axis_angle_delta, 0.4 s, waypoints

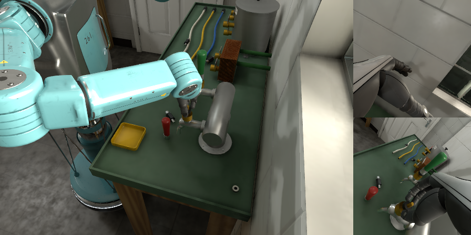R 458 -265 217, 0 -1 -100, 29 96 -1, 21, tips 16 29 124, 24 65 125, 6 65 125. L 486 -4 551, 36 -86 -35, -92 -38 -1, 96, tips 15 12 123, 21 -106 124, 4 -106 125. Base. Camera 453 -746 704, -4 68 -74, 100 4 -2

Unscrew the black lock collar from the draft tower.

right position: -0.1 0.1 0.0; rotation: 0.01 0.00 -1.00 36.2; gripper: 2.2; thumb: 0.0 0.0 0.0; index: -0.1 0.1 0.0; middle: 0.0 0.1 0.1
left position: 0.0 0.0 0.0
